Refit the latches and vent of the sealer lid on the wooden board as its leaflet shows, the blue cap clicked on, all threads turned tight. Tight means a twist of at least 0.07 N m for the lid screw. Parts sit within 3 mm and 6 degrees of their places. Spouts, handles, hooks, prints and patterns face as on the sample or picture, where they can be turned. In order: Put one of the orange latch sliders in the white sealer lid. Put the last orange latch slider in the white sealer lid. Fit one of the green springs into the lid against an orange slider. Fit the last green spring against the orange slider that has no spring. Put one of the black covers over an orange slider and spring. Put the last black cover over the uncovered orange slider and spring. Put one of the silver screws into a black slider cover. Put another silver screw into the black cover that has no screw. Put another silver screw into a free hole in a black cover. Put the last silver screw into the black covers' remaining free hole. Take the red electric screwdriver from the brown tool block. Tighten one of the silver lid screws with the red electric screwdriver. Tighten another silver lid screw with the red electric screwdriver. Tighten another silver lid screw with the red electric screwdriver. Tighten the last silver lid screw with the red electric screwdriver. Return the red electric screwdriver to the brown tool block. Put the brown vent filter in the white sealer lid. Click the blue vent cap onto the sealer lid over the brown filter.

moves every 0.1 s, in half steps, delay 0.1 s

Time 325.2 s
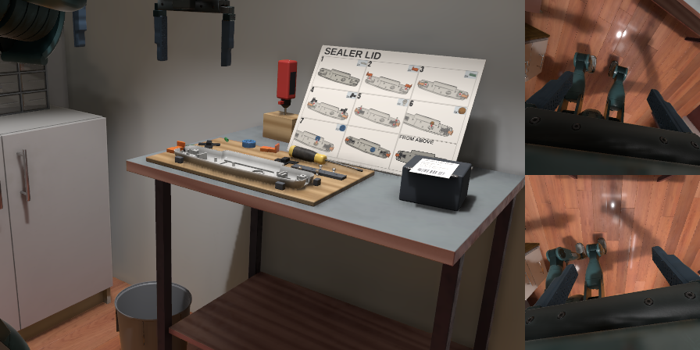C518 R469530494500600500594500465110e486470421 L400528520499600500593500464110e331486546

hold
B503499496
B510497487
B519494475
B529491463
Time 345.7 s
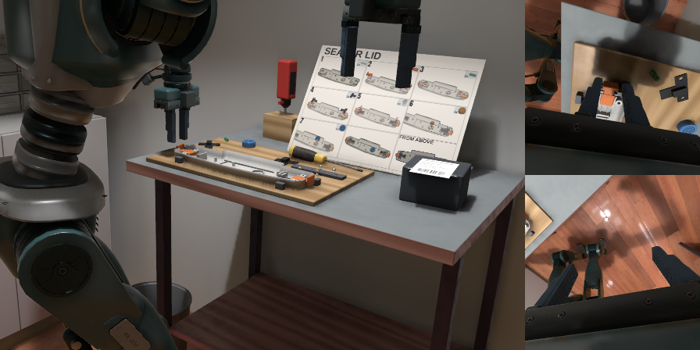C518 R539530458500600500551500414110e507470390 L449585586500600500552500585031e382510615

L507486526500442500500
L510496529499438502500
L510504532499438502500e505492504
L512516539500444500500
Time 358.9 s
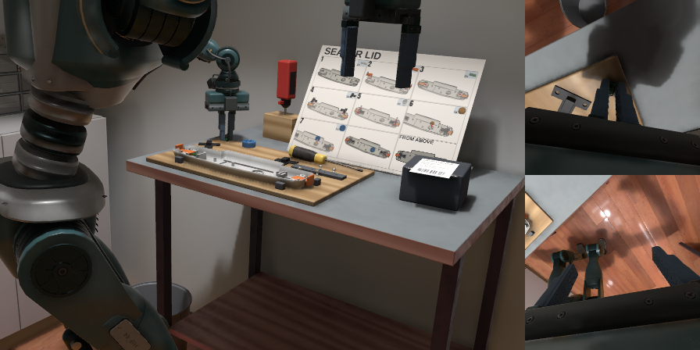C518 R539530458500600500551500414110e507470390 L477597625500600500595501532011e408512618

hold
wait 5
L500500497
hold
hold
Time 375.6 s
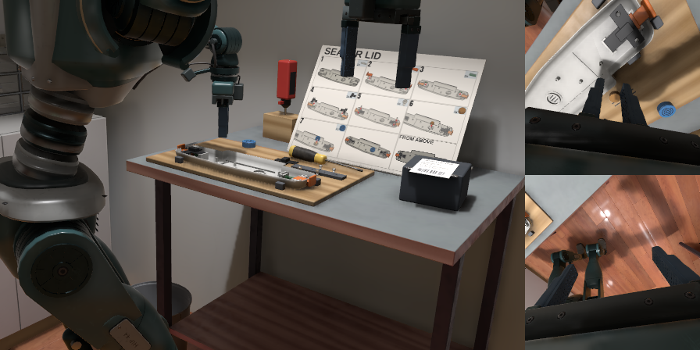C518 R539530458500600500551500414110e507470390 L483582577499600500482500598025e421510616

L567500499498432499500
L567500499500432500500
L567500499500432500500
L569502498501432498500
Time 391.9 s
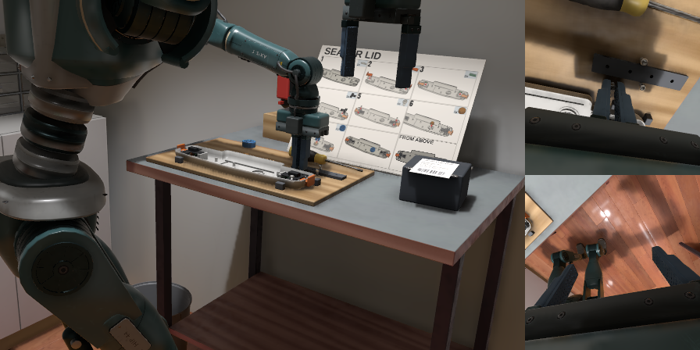C518 R539530458500600500551500414110e507469390 L522595556500600500581500442007e460519593

hold
L500478500
L496456502
L481444510
L459446521
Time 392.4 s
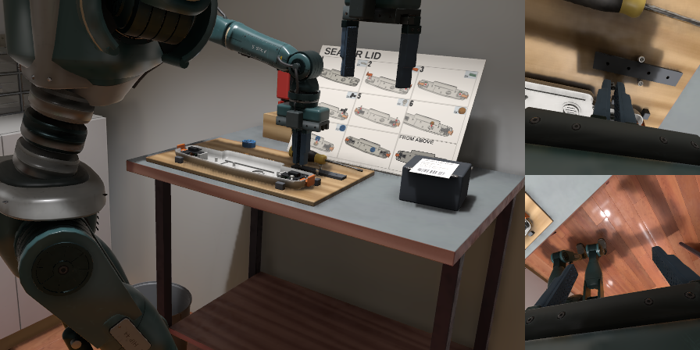C518 R539530458500600500551500414110e507469390 L522589556500600500581500442007e458515595

L436466535
L417490545e428480557
L409500549
L408500551
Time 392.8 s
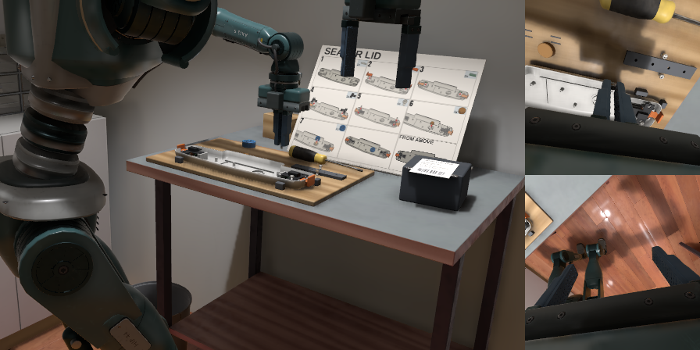C518 R539530458500600500551500414110e507469390 L507583565501600500581499442007e443510607

L409500549
L409502549502498501500
L411502550
L411502550
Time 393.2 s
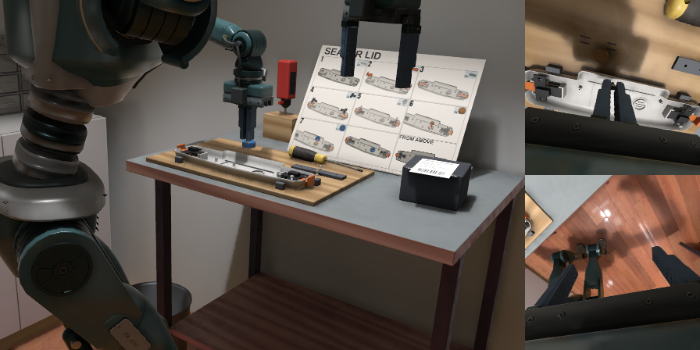C518 R539530458500600500551500414110e507469390 L487583576501600500582500442007e422509616

L413506547
L419510544
L435514534
L454516524
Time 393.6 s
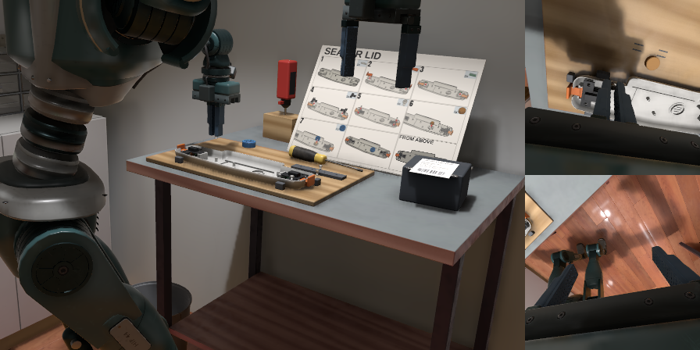C518 R539530458500600500551500414110e507469390 L469584586500600500582500442007e402510618

L477512512
hold
hold
L502500501
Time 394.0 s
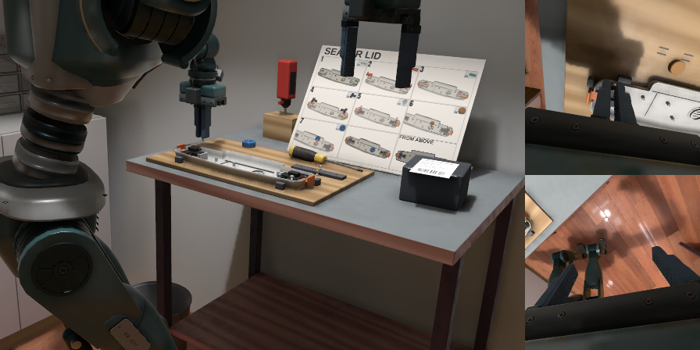C518 R539530458500600500551500414110e507469390 L464586588500600500582500442007e398510618

L500500500
L493502489
L487504481
L485510480
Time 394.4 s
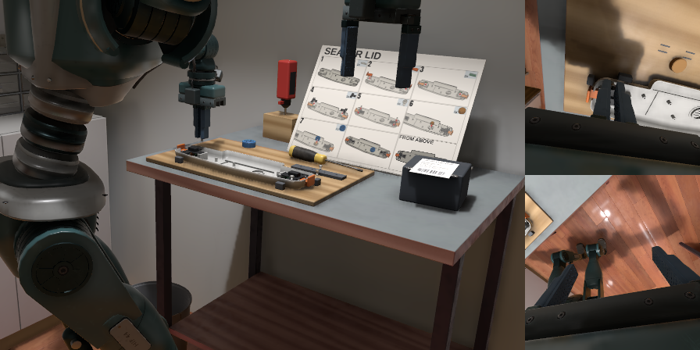C518 R539530458500600500551500414110e507469390 L463587586500600500582500442007e398510618

L489514483
L493518489e504500501
L497520497
L500514500
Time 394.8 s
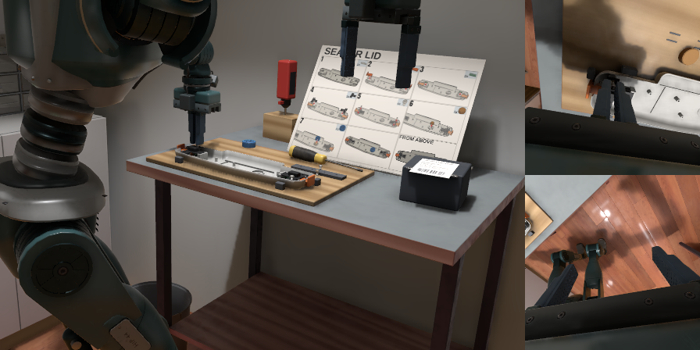C518 R539530458500600500551500414110e507470390 L461590583500600500582500442007e399511618

L499508502
L500504503
L502504501
hold
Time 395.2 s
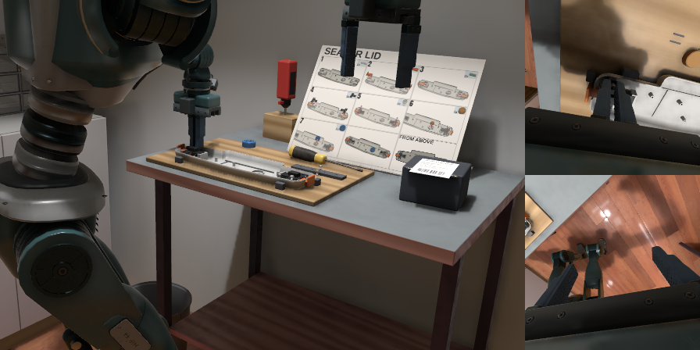C518 R539530458500600500551500414110e507470390 L461592584500600500582500442007e399511618

hold
hold
L500500500500500500510
L500500500500500500505
hold
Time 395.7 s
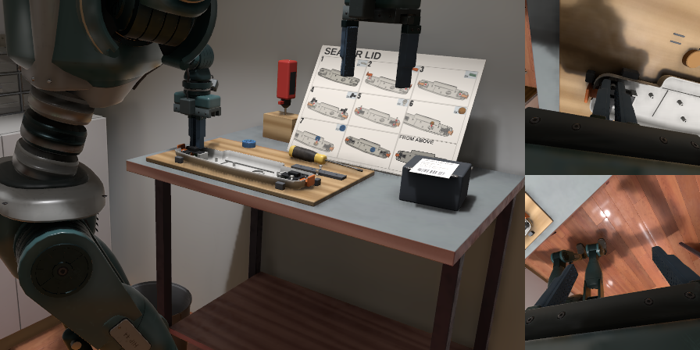C518 R539530458500600500551500414110e507470390 L461592584500600500582500442017e399511618

hold
hold
hold
L500480500
L504460498500500500508
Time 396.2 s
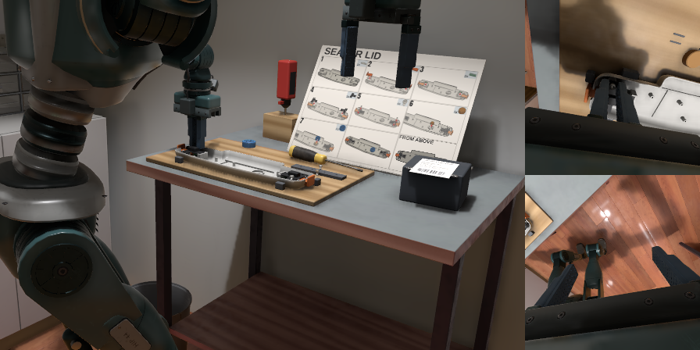C518 R539530458500600500551500414110e507470390 L461589584500600500582500442012e399511618

L529454490
L557460482
L580476476
L593492474
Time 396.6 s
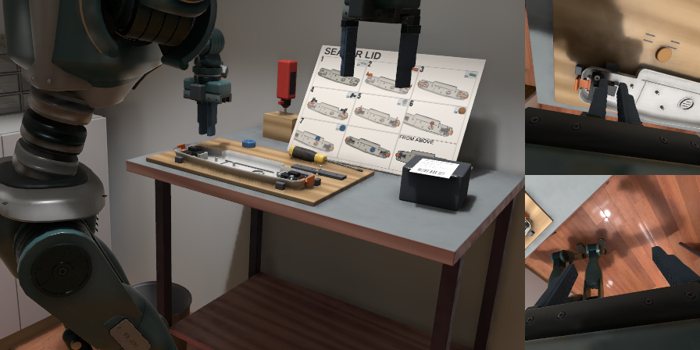C518 R539530458500600500551500414110e507470390 L475582580500600500582500442020e409509618

L598500470
L597500469e602500476
L597500472e597500469
L597500472e591504464
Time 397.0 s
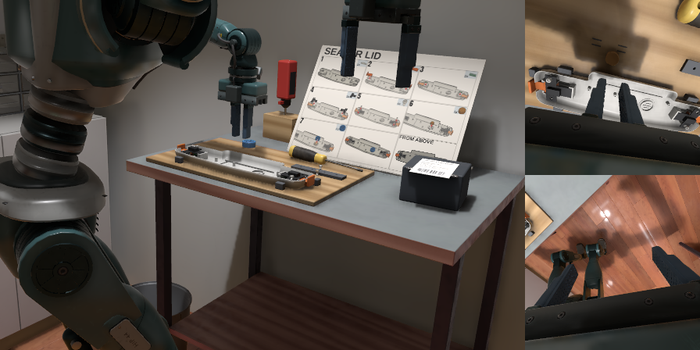C518 R539530458500600500551500414110e507469390 L493582574499600500582501442020e432509613

L595502470e583508460
L597500472e580504455
L597498472
L597500472
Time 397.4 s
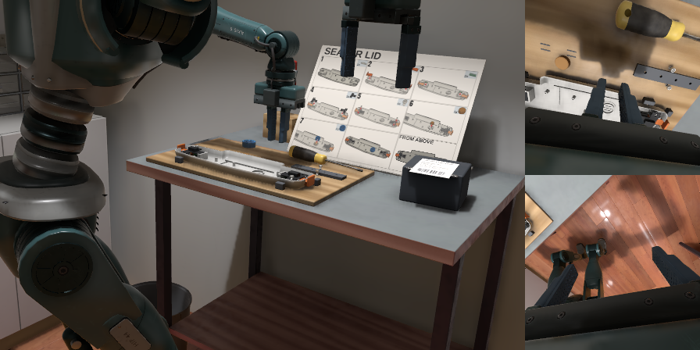C518 R539530458500600500551500414110e507469390 L515582567499600500582501442020e450511602

L591508472
L583516476
L565524482
L544524488
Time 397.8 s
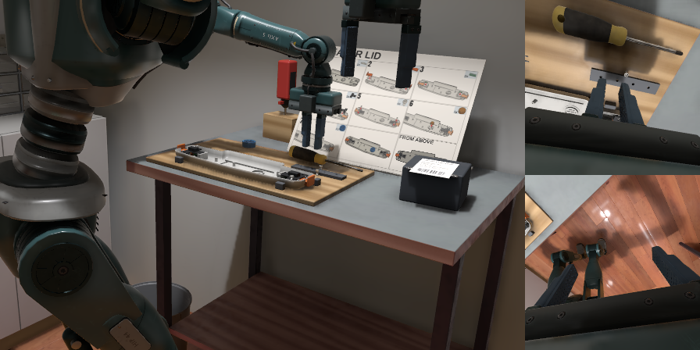C518 R539530458500600500551500414110e507469390 L532585562499600500582501442020e464514588

L522516495
hold
hold
hold
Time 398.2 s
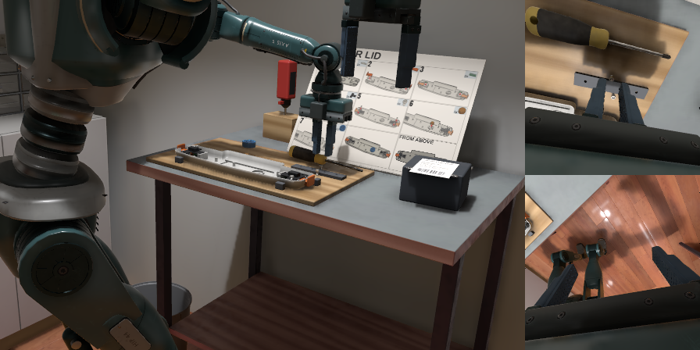C518 R539530458500600500551500414110e507469390 L535587561500600500582500442020e466516586

hold
L498516499
L497532497
L497536497
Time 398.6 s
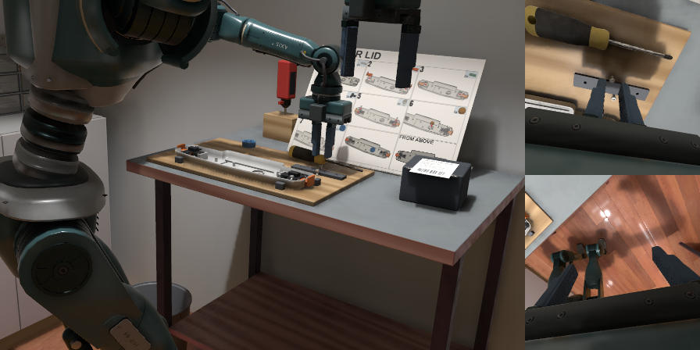C518 R539530458500600500551500414110e507469390 L535591561500600500582500442020e466517585

L498530499
L500518500
L499508502
hold
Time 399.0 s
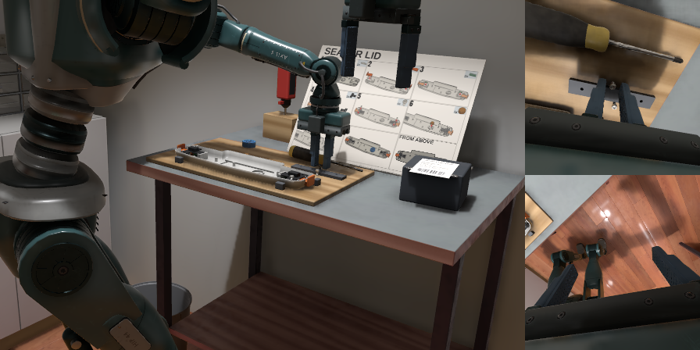C518 R539530458500600500551500414110e507469390 L535595561500600500582500442020e466520585

L500500500500502500480
hold
hold
hold
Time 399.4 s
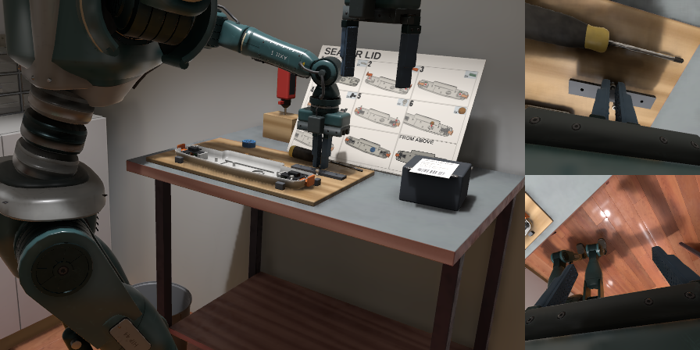C518 R539530458500600500551500414110e507469390 L535595561500600500581500442007e466520584

hold
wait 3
L500480500
L500460497
L492446485
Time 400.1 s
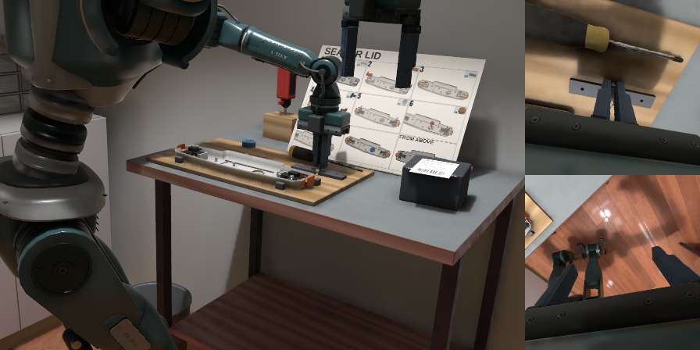C518 R539530458500600500551500414110e507469390 L535592561500600500581500442007e466517585

L481444466
L474468444
L467498430
L471514439
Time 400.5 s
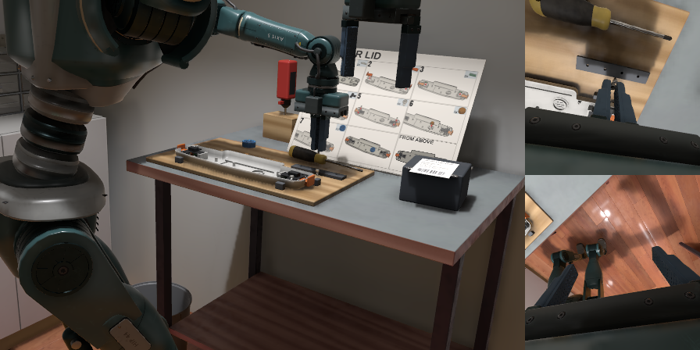C518 R539530458500600500551500414110e507469390 L530583552500600501581500442007e466513587

L479516456
L489512475
hold
hold
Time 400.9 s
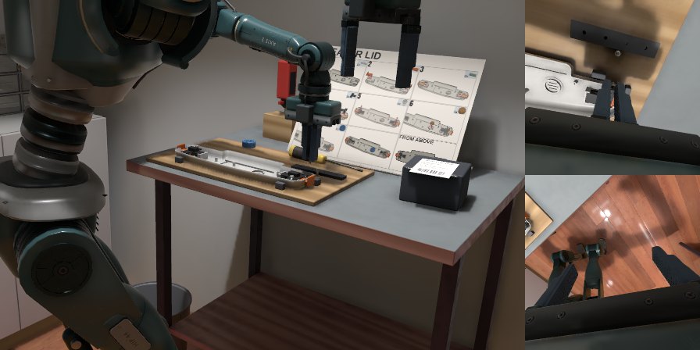C518 R539530458500600500551500414110e507469390 L526586544500600501581500442007e466514586

hold
L492502491
L484504479
L482508475
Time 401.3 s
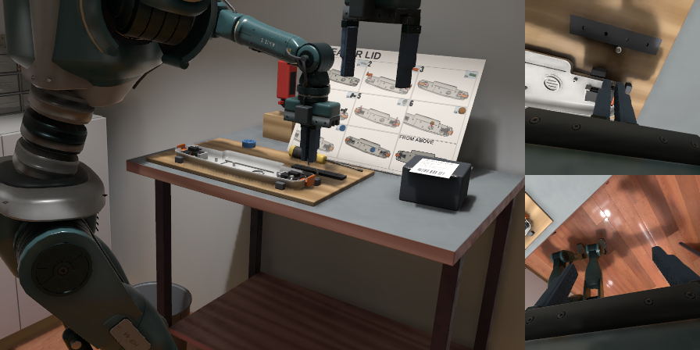C518 R539530458500600500551500414110e507469390 L525587541500600501581500442007e466515586

L485514477
L490520487497500500500
L497520497
L500514503
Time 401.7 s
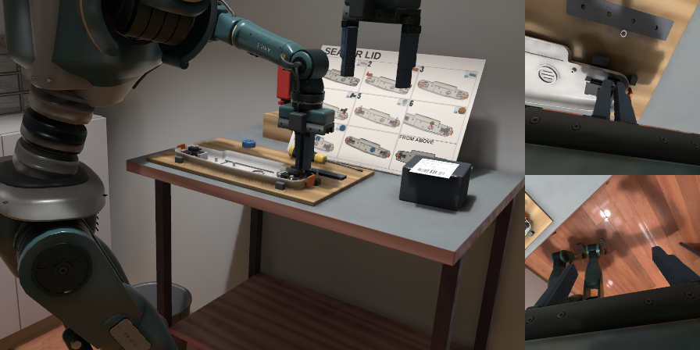C518 R539530458500600500551500414110e507469390 L523590538500600499581500442007e466517585

L502508501
L500506500
hold
L500502500
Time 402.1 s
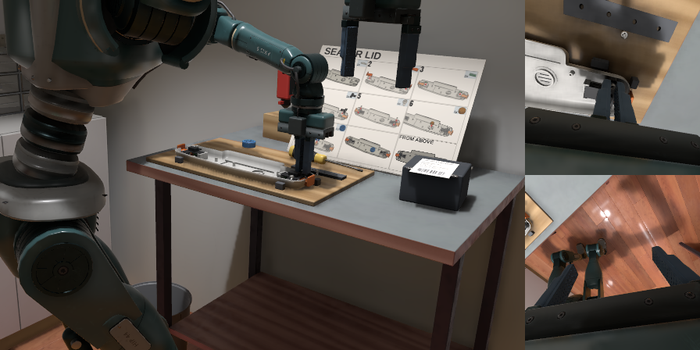C518 R539530458500600500551500414110e507469390 L523592538500600499581500442007e466518585

hold
hold
L500500500501500498510
L500500500501500498506
L500500500500500500500
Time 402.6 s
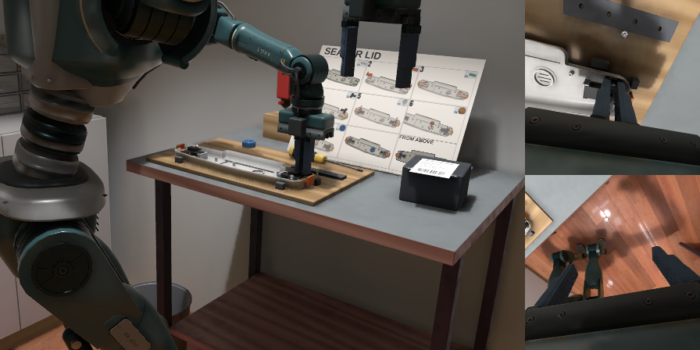C518 R539530458500600500551500414110e507469390 L523592538500600500581500442015e466518585

hold
hold
hold
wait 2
L500482500
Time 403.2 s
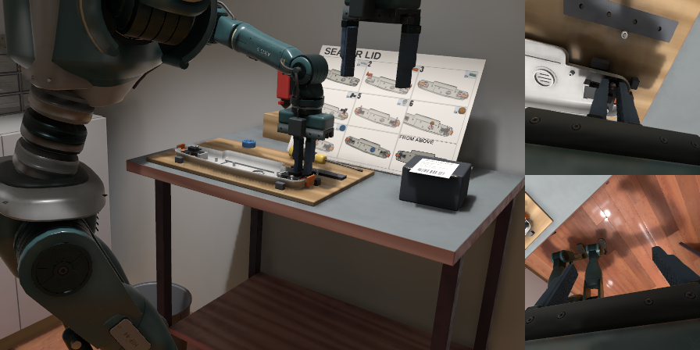C518 R539530458500600500551500414110e507469390 L523592539500600500581500442013e466518585

L502466504
L511456517
L523458532500500500507
L533482548
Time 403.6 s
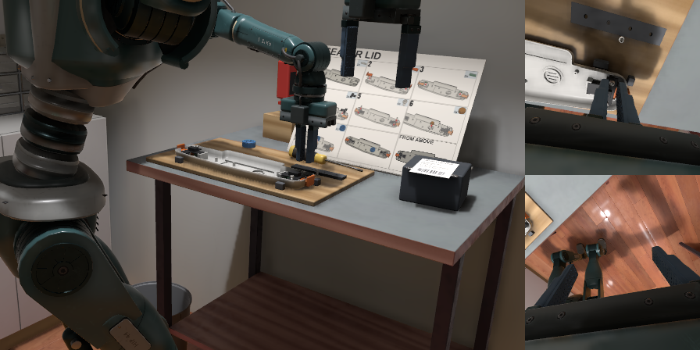C518 R539530458500600500551500414110e507469390 L525583542500600500581500442018e466513586

L537510555
L531524547
L523522532
L511514515
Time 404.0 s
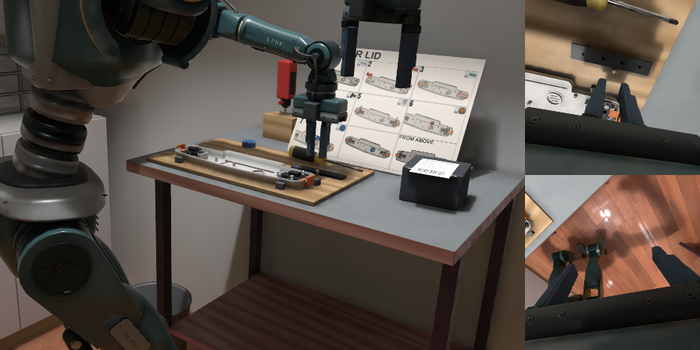C518 R539530458500600500551500414110e507469390 L532587552500600500581500442020e466516585

hold
hold
hold
L502514504
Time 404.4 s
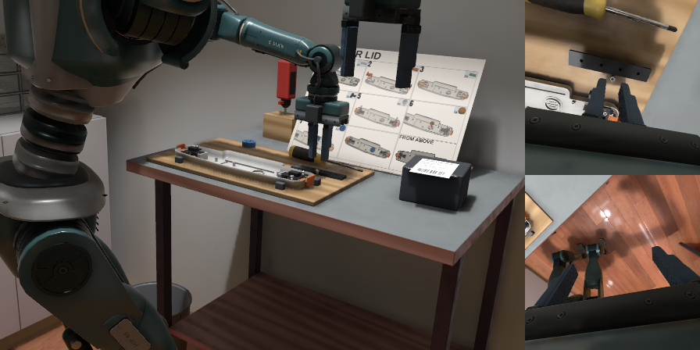C518 R539530458500600500551500414110e507469390 L532587552500600500581500442020e466516585

L503530505
L503536503
L501532498
L500518500
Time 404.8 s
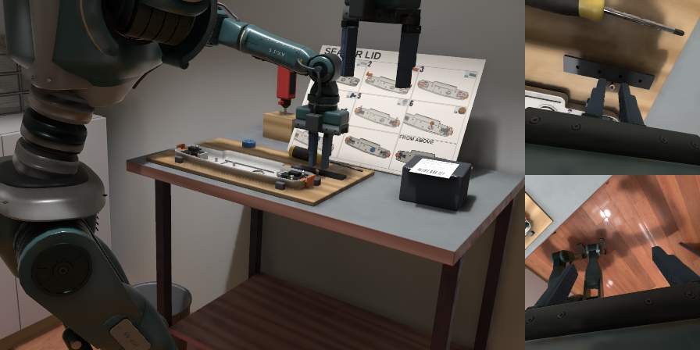C518 R539530458500600500551500414110e507469390 L533594553500600500581500442020e467520584

hold
L500500500
L500500500500500500480
hold
hold
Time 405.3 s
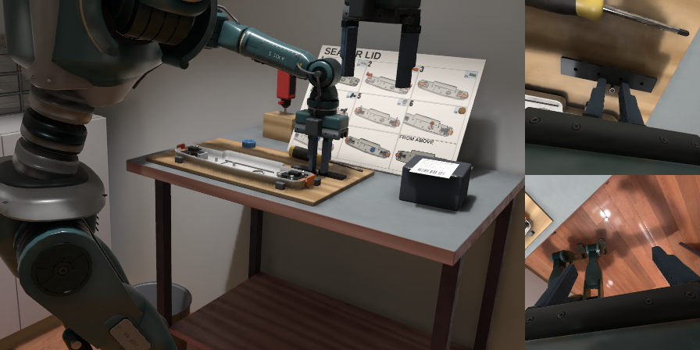C518 R539530458500600500551500414110e507469390 L533595553500600500581500442012e467520584

hold
hold
hold
L500478500
L497456500
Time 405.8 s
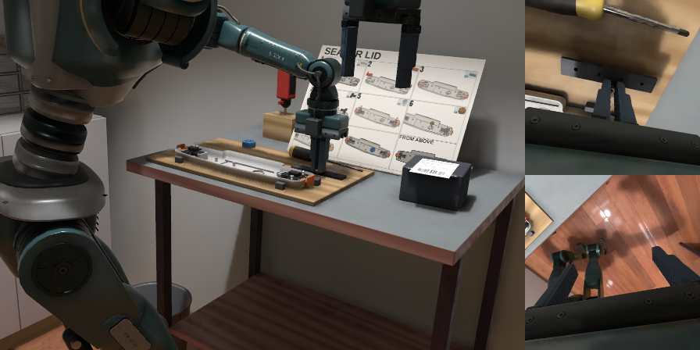C518 R539530458500600500551500414110e507469390 L533595553500600500581500442007e467519584

L478444508
L455446517
L429466529
L411490535
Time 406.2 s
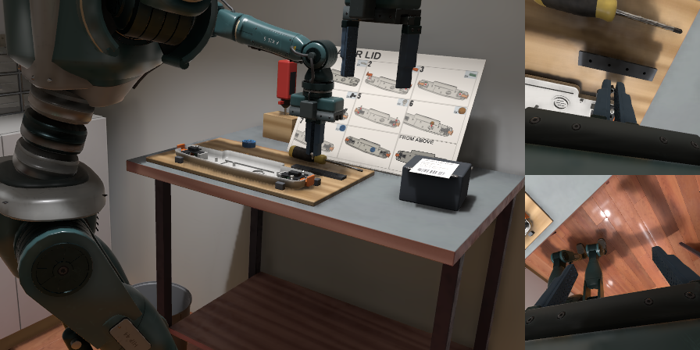C518 R539530458500600500551500414110e507469390 L526583556500600500581500442007e460513594

L402500535
L401502537e424486559
L401502537
L401502537
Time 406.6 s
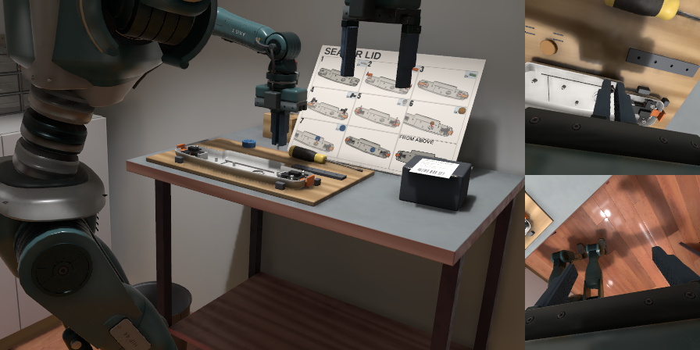C518 R539530458500600500551500414110e507469390 L502583565500600500581500442007e442510608

L401502537
L401500537
L401500537
L403502538
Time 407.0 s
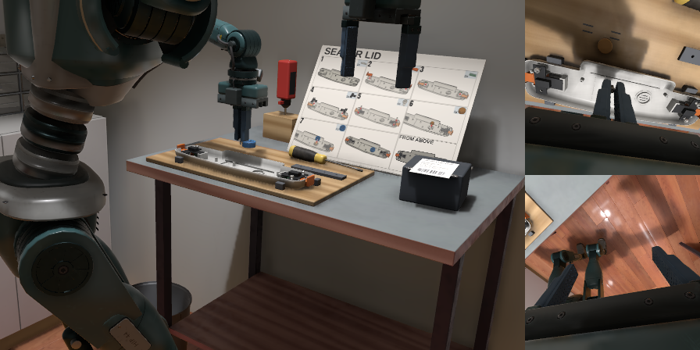C518 R539530458500600500551500414110e507469390 L483583572500600500581500442007e421509616

L405506535
L412510533
L428516526
L450518518
